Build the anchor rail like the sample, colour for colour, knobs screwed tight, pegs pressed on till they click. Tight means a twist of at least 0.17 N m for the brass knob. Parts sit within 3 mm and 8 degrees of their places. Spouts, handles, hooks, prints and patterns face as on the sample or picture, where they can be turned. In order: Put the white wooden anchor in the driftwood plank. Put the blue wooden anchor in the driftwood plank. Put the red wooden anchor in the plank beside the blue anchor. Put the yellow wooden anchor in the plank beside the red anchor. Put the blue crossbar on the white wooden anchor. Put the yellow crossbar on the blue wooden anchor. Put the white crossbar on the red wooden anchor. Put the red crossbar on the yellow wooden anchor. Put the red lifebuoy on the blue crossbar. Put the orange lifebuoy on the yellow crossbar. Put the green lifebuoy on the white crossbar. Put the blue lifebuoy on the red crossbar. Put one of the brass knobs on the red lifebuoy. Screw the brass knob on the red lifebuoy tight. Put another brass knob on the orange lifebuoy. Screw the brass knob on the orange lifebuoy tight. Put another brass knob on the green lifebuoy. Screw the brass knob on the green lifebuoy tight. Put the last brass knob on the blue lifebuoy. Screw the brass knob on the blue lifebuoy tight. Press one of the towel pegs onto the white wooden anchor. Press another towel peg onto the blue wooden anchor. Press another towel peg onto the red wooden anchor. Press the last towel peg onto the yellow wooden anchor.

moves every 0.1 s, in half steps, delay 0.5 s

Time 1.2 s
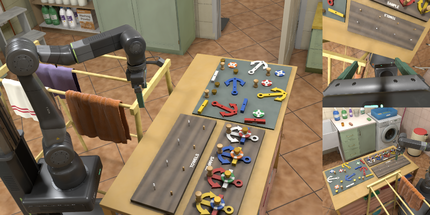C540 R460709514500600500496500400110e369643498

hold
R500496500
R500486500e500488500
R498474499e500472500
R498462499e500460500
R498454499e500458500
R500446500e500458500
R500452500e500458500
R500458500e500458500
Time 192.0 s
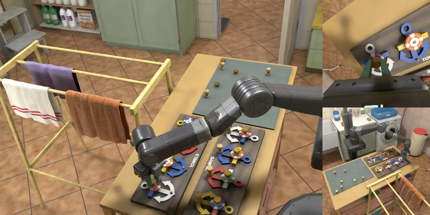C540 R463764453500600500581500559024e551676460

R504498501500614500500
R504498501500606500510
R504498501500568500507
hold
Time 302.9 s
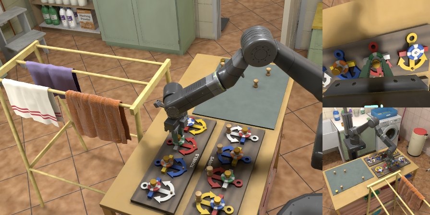C540 R488764509500600500544500590031e561650490

R504498501500386500500
R502498501500386500500
R502498501500386500500
R502498501500386500500
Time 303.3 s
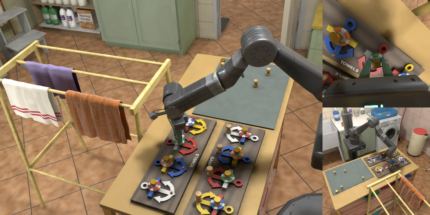C540 R488764509500600500461500592031e561650490

R502498501500386500500
R503498499500386500500
R504498500500386500500
R504498501499386502500
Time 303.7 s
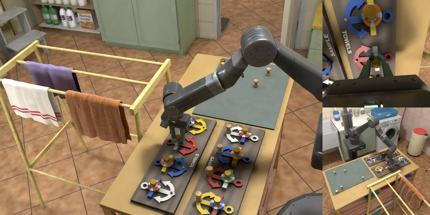C540 R488764509500600500405500532031e561651490

R502498501499386502500
R502498501500394500488
R502498501500432500500
hold
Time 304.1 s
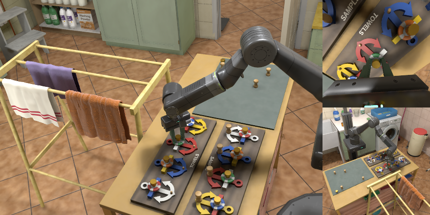C540 R488764509501600500414500450031e561651490

hold
R502498501500500500500
hold
hold
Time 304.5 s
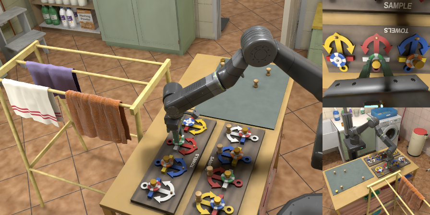C540 R488764509500600500475500403031e561650490

hold
R502498501500548500500
R502498501500594500500
R502498501500612500500
R502498501500614500500
R502498501500614500500
R502498501500614500500
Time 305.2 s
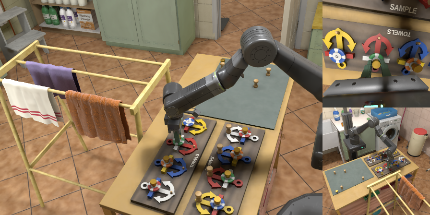C540 R488764509500600500475500403024e561651490

R504498501500614500500
R504498501500614500500
R504498501500614500500
R504498501500614500500
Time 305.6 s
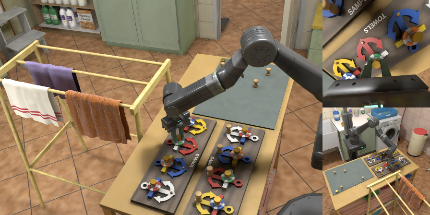C540 R488764509500600500412500453024e561651490

R504498501500614500500
R504498501500614500500
R504498501500614500500
R504498501500614500500
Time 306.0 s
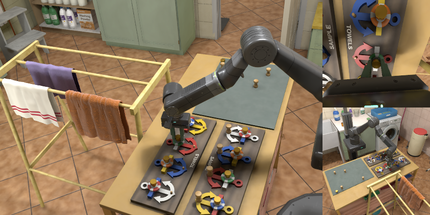C540 R488764509500600500406500535024e561650490

R504498501500614500500
R504498501500614500500
R504498501500614500500
R504498501500614500500
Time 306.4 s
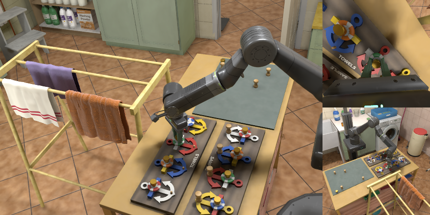C540 R488764509500600500465500593024e561650490

R504498501500614500500
R504498501500614500500
R504498500500614500500
R503498499500614500500
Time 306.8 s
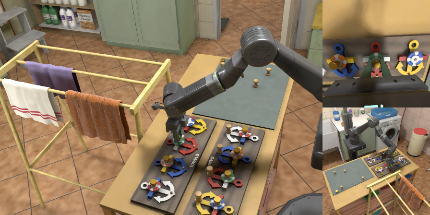C540 R488764509500600500547500588024e561650490

R502498501500614500500
R502498501500614500500
R502498501500614500500
R502498501500614500500
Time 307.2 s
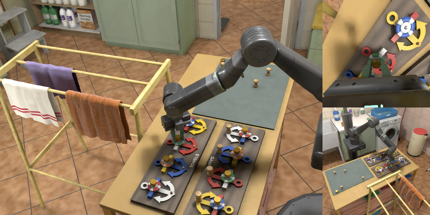C540 R488764509500600500597500523024e561650490

R502498501500614500500
R502498501500606500510
R502498501500568500507
hold
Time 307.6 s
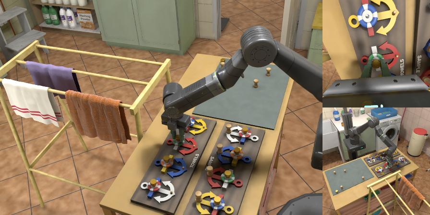C540 R488764509500600500582500442024e561651490

R502498501500504500500
hold
hold
hold
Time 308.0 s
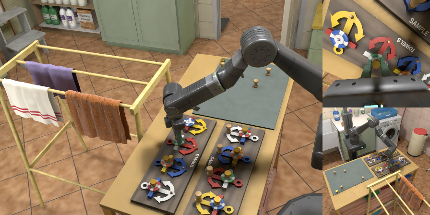C540 R488765509500600500517500401024e561651490

hold
R504498501499452502500
R504498501499406502500
R502498501500388500500
R502498501500386500500
R502500501500386500500
